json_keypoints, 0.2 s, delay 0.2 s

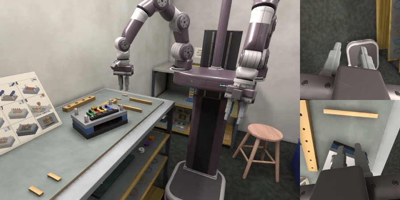R 340 -412 162, -2 0 -100, -26 97 1, 20. L 422 134 149, 21 -6 -98, -32 -95 -1, 36. Base. Camera 1129 104 462, -85 -39 -36, -43 90 3
{"right": {"points": [342.5, -412.3, 281.8, 344.8, -431.2, 161.6, 334.5, -392.3, 162.0]}, "left": {"points": [396.7, 141.7, 266.4, 413.1, 107.4, 149.2, 431.0, 160.9, 149.5]}, "base": [0.0, 0.0, 0.000]}

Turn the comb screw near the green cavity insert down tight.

{"right": {"points": [369.5, -401.5, 287.2, 375.0, -421.9, 167.4, 348.1, -392.4, 167.8]}, "left": {"points": [398.6, 141.7, 265.6, 414.9, 107.3, 148.3, 432.7, 160.8, 148.7]}, "base": [-0.1, 0.0, 0.000]}
